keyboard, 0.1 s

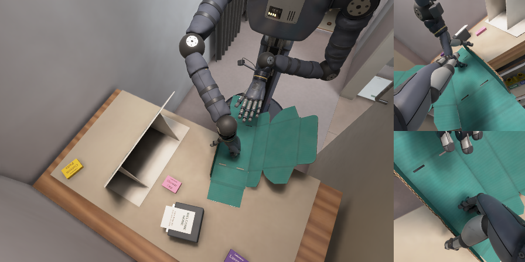R 52 908 391, -51 86 1, 86 51 -2, 80, tips 16 1 126, 21 95 126, 4 97 125, -13 99 122, -28 98 106. L 172 875 563, -12 95 -29, 37 31 87, 29, tips 55 -104 74, 27 -143 97, 4 -153 102, -18 -145 97, -40 -122 85. Base. Camera 1782, -6 89 46, 100 7 0

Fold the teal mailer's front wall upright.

R> z8 thumb 0 -2 0 index 0 1 0
